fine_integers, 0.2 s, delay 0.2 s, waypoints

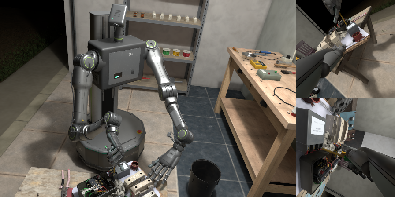R 659 -480 164, 25 -86 -43, 95 31 -6, 0, tips 77 114 94, 26 52 83, 6 54 75, -15 53 67, -34 51 57. L 749 -156 -3, 2 -7 -100, -10 99 -7, 35, tips 66 -123 88, 32 -170 115, 5 -183 121, -21 -172 116, -48 -146 102. Camera 1314 -894 1015, -61 60 -51, 65 75 10
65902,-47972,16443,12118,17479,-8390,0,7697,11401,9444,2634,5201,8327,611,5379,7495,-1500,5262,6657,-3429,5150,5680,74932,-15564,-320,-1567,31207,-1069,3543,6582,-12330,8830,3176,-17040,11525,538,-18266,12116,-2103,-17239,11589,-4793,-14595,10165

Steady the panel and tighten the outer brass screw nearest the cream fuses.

63124,-47983,16227,16067,15083,-10855,0,7551,11503,9488,2611,5303,8042,604,5530,7160,-1501,5387,6420,-3448,5252,5627,74641,-15201,-869,-1677,31382,-567,2123,6582,-12324,8837,3170,-17042,11521,338,-17038,13287,-2111,-17251,11574,-4769,-14539,10220
